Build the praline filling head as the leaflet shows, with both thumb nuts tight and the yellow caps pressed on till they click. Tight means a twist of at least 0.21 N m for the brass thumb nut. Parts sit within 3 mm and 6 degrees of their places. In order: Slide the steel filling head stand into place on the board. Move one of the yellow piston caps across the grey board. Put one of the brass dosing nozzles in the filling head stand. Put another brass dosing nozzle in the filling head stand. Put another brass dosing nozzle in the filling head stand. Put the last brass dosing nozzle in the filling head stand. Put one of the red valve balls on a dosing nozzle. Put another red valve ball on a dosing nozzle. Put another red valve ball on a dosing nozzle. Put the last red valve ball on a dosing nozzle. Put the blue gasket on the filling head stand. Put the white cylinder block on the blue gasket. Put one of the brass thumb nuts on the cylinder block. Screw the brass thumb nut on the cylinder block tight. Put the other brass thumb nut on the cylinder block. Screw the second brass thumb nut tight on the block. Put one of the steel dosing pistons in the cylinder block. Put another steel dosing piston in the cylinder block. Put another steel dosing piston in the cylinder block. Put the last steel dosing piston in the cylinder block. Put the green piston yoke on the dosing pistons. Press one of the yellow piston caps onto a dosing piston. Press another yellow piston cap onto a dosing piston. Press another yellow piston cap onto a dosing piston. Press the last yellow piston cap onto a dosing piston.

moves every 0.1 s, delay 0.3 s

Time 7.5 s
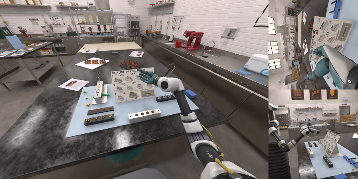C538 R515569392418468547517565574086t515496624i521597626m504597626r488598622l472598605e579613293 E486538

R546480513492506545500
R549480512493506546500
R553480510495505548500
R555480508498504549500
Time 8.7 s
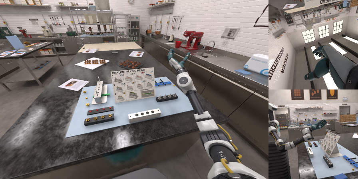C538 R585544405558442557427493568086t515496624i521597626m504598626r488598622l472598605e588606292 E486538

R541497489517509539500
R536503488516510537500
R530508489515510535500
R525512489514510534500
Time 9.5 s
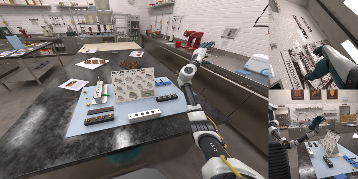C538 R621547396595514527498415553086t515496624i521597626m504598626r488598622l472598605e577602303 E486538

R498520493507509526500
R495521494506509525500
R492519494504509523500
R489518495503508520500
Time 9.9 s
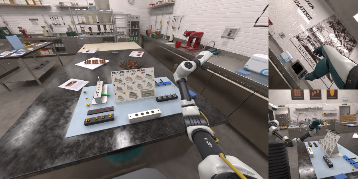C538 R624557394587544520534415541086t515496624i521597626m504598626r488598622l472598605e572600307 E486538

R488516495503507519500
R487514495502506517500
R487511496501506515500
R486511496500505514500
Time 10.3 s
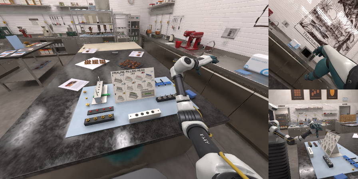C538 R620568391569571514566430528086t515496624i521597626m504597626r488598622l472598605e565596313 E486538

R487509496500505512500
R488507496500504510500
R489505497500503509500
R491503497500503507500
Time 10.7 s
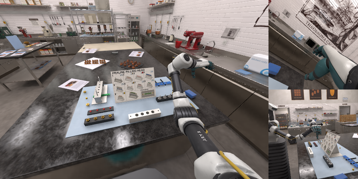C538 R615574390553584510581446522086t515496624i521597626m504597626r488598622l472598605e561593315 E486538

R492502497500502505500
R494501497500501504500
hold
R498498498500501501500
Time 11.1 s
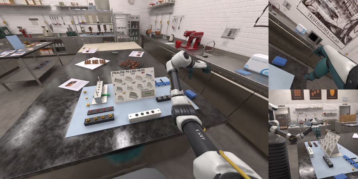C538 R611577389544589508588455518086t515496624i521597626m504598626r488598622l472598605e559591317 E486538

hold
hold
hold
B501502504
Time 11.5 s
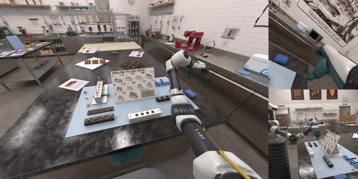C538 R610577389541591508589458517086t515496624i521597626m504597626r488598622l472598605e559591317 E486538

B503507514
B505515530
B508524545
B510531558
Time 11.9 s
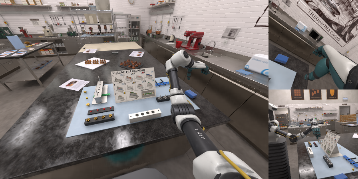C538 R609578389541591508589458517086t515496624i521597626m504598626r488598622l472598605e559591317 E486538

B512536567
B513539574
B513540576
B512538573
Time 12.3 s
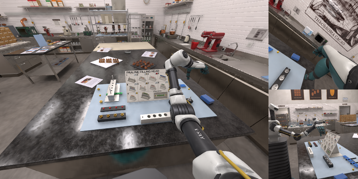C538 R608577389541591507589458517086t515496624i521597626m504598626r488598622l472598605e557591317 E486538

B511536569
B510530559
B508524546
B506516531
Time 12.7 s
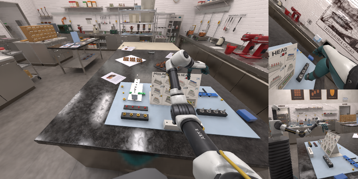C538 R610577389542591507589458517086t515496624i521597626m504598626r488598622l472598605e560591316 E486538

B503508515
B503504510
B507506518
B514512534
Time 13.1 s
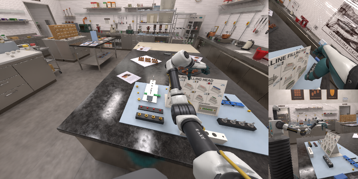C538 R611577389542591507589458517086t515496624i521597626m504597626r488598622l472598605e561591316 E486538

B520518549
B524522561
B527526570
B529528575
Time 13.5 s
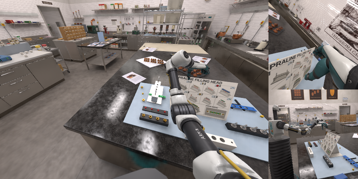C538 R608577389541591508589458517086t515496624i521597626m504598626r488598622l472598605e556591318 E486538

B529528576
B527527573
B525524567
B522521558
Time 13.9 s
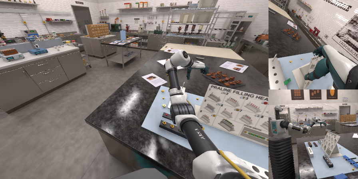C538 R609578389541591507589458517086t515496624i521597626m504598626r488598622l472598605e559591316 E486538

B518517547
B512511532
B506505515
hold
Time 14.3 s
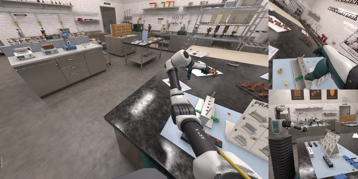C538 R610577388542591507589458517086t515496624i521597626m504597626r488598622l472598605e560591316 E486538

hold
hold
hold
hold
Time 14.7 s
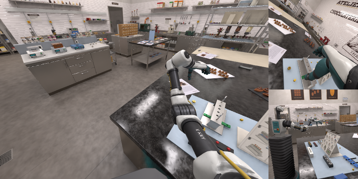C538 R611577388542591507589458517086t515496624i521597626m504598626r488598622l472598605e560591316 E486538

hold
hold
hold
R500498498
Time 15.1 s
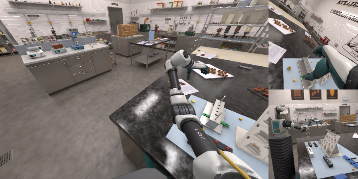C538 R609577389541591507589458517086t515496624i521597626m504598626r488598622l472598605e559591317 E486538

R499501498
R498507499e501508500
R498515499e501516501
R498522499e501524501
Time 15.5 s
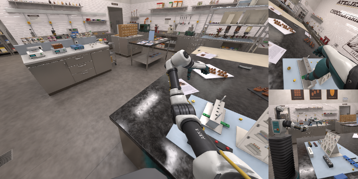C538 R609578389541591507589458517086t515496624i521597626m504598626r488598622l472598605e559591317 E486538

R499526499e502527500
R500523499e502525501
R500522498e502525501
R499519498500500500500e502524502
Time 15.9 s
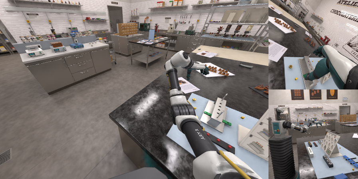C538 R609579389541591507589458517086t515496624i521597626m504598626r488598622l472598605e559590316 E486538

R499520498e502524502
R499518499e502523503
R499520499e502525502
R499521499e502525502
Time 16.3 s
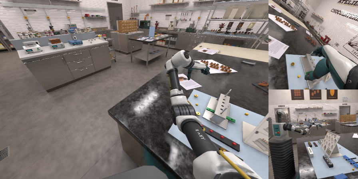C539 R610579387541591507589458517086t515496624i521597626m504598626r488598622l472598605e560592314 E486538

R499520498e502524502
R499519498e503524502
R499517498e503523503
R500513498e502521505
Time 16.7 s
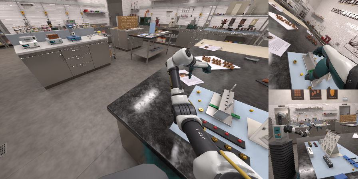C540 R611579384541591507589458517086t515496624i521597626m504598626r488598622l472598605e561591313 E486538

Re502514504
hold
R499495498
hold
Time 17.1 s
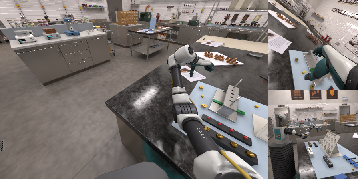C542 R612576381541591507589458517086t515496624i521597626m504597626r488598622l472598605e562592311 E486538

hold
hold
E498500
E484500
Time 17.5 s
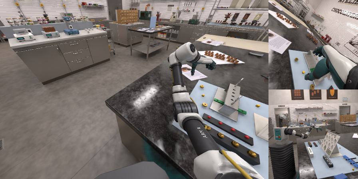C542 R612574380541591507589458517086t515496624i521597626m504598626r488598622l472598605e562591311 E486538

E457500
E422500
E389500
E365500
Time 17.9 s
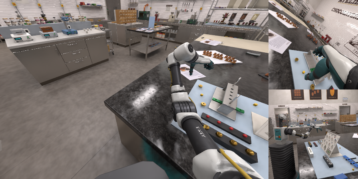C542 R603575386541591509588458521086t515496624i521597626m504598626r488598622l472598605e558592314 E483538

E353500
E355500
E372500
E401500
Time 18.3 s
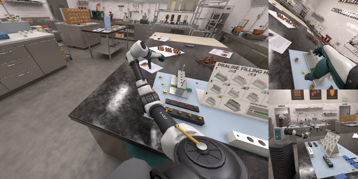C541 R516575416532591528567458561086t515496624i521597626m504598626r488598622l472598605e510592331 E455538

E438500
hold
hold
hold
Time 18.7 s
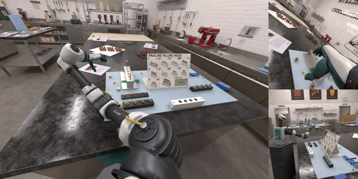C539 R434576404517591539535458584086t515496624i521597626m504598626r488598622l472598605e465593325 E429538

hold
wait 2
R506495502500502502500
R511492506499505503500
R519492513497509505500
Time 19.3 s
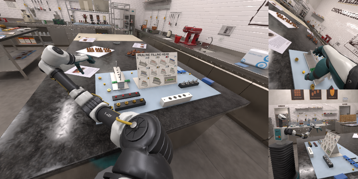C539 R422576399514591540529458586086t515496624i521597626m504598626r488598622l472598605e459593322 E425538

R524496517496512506500
R529500521496514508500
R532503523497516509500
R534504524497517509500
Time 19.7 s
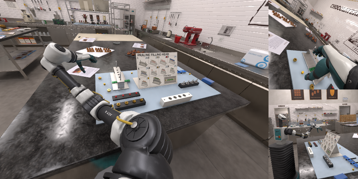C539 R427574403513592536538462584086t515496624i521597626m504598626r488598622l472598605e461589327 E425538

R533506523497516509500
R533507523498516510500
R533509523499516510500
R533510523499516510500
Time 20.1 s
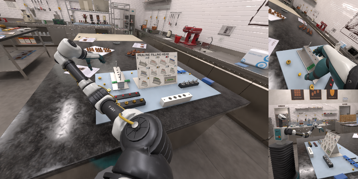C539 R439576412508595529560472575086t515496624i521597626m504598626r488598622l472598605e466584334 E425538

R533511523499516509500
R534512523500517510500
R533514522501517510500
R532516520501515509500
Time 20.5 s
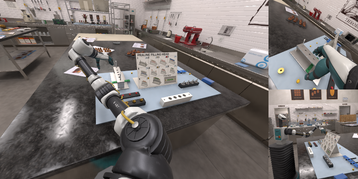C539 R452581422501597526578483560086t515496624i521597626m504598626r488598622l472598605e473581340 E425538

R529517519501514508500
R525518516502512507500
R519518512502510506500
R513516506501506503500
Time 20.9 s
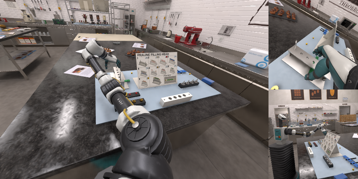C539 R464588431494596527591494541086t515496624i521597626m504598626r488598622l472598605e480578344 E425538

R508511502501503502500
R503505499
hold
R501499498
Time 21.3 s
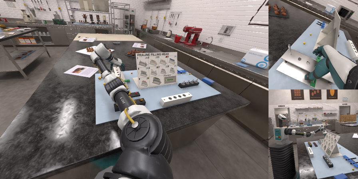C539 R471595436491595529595500530086t515496624i521597626m504598626r488598622l472598605e483578345 E425538

hold
hold
hold
hold
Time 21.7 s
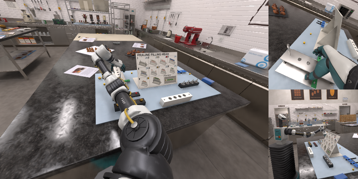C539 R471596437491595530596500529086t515496624i521597626m504598626r488598622l472598605e483579345 E425538

R501497497
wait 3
R503506497
R503514497
R504518497499501500500
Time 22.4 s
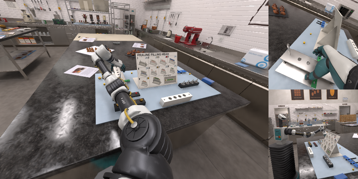C539 R471596436491595530596500530086t515496624i521597626m504598626r488598622l472598605e484579345 E425538

R504516497
R503514497
R502510498
R501507498
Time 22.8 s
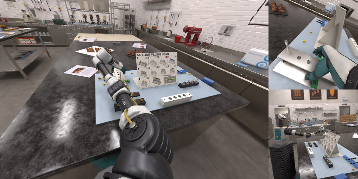C539 R472603436491595529596500529086t515496624i521597626m504598626r488598622l472598605e486582345 E425538

R501504498
hold
hold
hold
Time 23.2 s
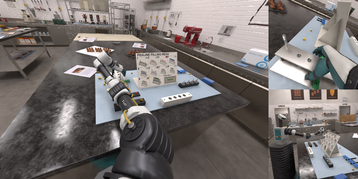C539 R472607436491595529596500529086t515496624i521597626m504598626r488598622l472598605e487584344 E425538

Rt500505500i500496500m500496500r500495500l501498501
hold
Rt500505500i500496500m500496500r500495500l500498501
Rt500505500i500496500m500495500r500495500l500496502
Rt500505500i500496500m500495500r500495500
Rt500505500i500496500m500495500r500495500l500496502
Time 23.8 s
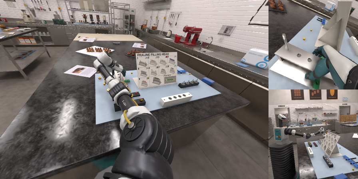C539 R472607436491595529596500529078t515501624i521593626m504594626r488593622l472597606e487584344 E425538

Rt500504500i500496500m500495500r500495500l500496501
Rt500504500i500496500m500495500r500495500l500495501
Rt500504500i500496500m500495500r500495500l500496500
Rt500504500i500496500m500495500r500495500l500503499
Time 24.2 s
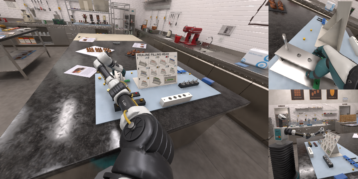C539 R472607436491595529596500529068t515506624i521589626m504589626r488588622l472593608e487584344 E425538

Rt500499500i500496500m500495500r500495500
Ri500495500m500495500r500495500
Ri500495500m500494500r500495500
Ri500495500m500494500r500495500
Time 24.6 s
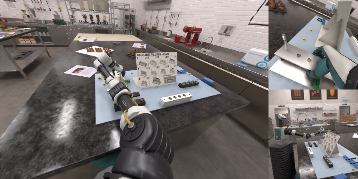C539 R472607436491595529596500529058t515509624i521583626m504582626r488581622l473587610e487584344 E425538

Ri500501500m500494500r500495500
Ri500501500m500494500r500495500
Rm500494500r500495500
Rt500501500i500499500m500499500r500498500
